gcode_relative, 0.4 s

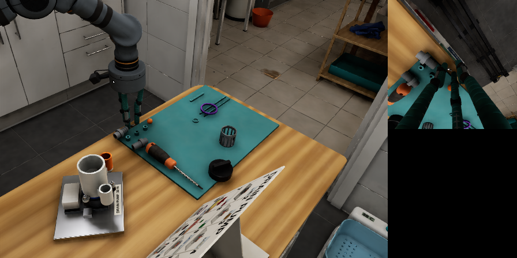R 249 598 15, -1 0 -100, -100 -6 1, 27. Base. Camera 875 120 672, -46 60 -65, 74 67 8

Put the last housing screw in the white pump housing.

G91 G1 X-0.2 Y0.0 Z-4.3
